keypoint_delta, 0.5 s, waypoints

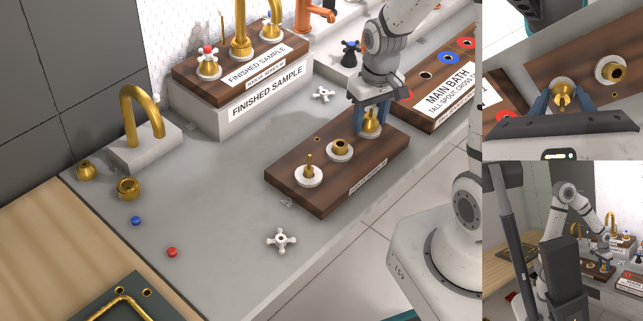R 260 840 935, 0 100 -1, -91 -1 -42, 53. Base. Camera 894, -2 71 70, 100 3 0

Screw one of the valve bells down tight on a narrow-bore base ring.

R499499500438501542566501459 B500500500
